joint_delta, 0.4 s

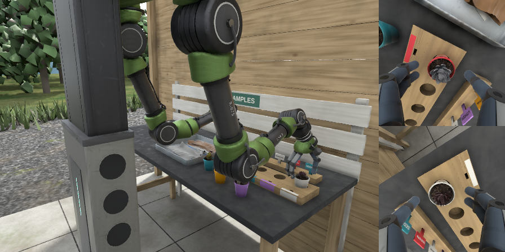R joints -6 14 94 -19 -73 -151, 613 -200 890, 0 0 -100, -92 39 0, 87, tips 0 -53 145, 12 52 147, -12 52 147. L joints -7 14 93 -18 -71 -153, 615 192 883, 0 0 -100, 94 34 0, 88, tips 0 53 145, 12 -52 147, -12 -52 147. Torso joints 654. Base. Camera -288 -658 1320, 58 78 -25, 80 -60 -1

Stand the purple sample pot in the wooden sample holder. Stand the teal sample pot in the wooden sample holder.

R487499584507417469501t500500500i500501500m500500500 L499510556505437480501t500500500i500500500m500500500 B500500500
